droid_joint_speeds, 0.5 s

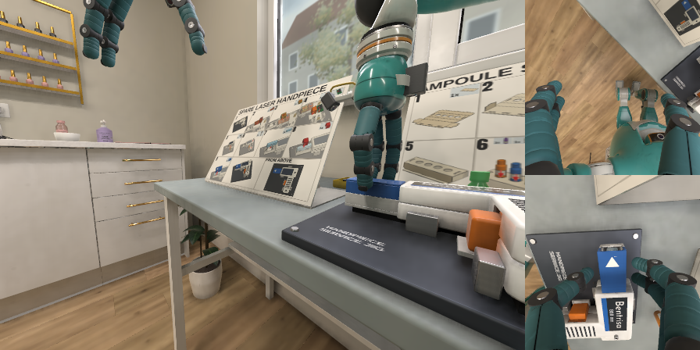R joints 137 67 -83 121 106 -86 122, 440 -108 66, 1 0 -100, 78 -63 1, 50, tips 0 -34 145, 12 33 147, -12 33 147. L joints 143 81 -60 114 -55 113 -15, 407 205 241, 0 0 -100, 0 -100 0, 126, tips 0 75 145, 12 -74 147, -12 -74 147. Torso joints 230. Base. Camera 175 13 97, 98 14 -12, 14 -99 0

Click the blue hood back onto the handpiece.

[0.10, 0.00, 0.08, -0.06, 0.14, -0.12, -0.02, 0.58, 0.000, 0.000, 0.000, 0.000, 0.002, -0.001, 0.000, 0.000, 0.000, 0.00, 0.00, 0.00, 0.00, 0.00, 0.00, 0.00, 0.00, 0.000, 0.000, 0.000, 0.000, 0.000, 0.000, 0.000, 0.000, 0.000, 0.000, 0.000, 0.000, 0.000]
